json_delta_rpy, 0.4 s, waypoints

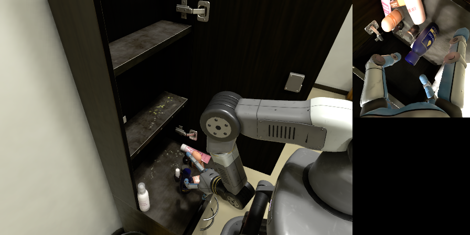R 380 -52 153, 77 -31 -56, 37 93 0, 60, tips 0 -37 123, 94 0 110, 0 36 123, -94 0 110. Camera 187 410 854, 40 -66 -64, -85 -52 1

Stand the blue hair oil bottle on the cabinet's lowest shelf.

{"arm": {"position": {"x": 33.9, "y": -9.3, "z": -25.1}, "rotation": {"roll": 0.1, "pitch": 0.2, "yaw": 0.1}, "grip": 0.40, "thumb": {"thumb_x": 0.0, "thumb_y": 4.0, "thumb_z": 0.0}, "index": {"index_x": 2.8, "index_y": 0.0, "index_z": -2.8}, "middle": {"middle_x": 0.0, "middle_y": -5.0, "middle_z": 0.0}, "ring": {"ring_x": -1.8, "ring_y": 0.0, "ring_z": -1.8}}}
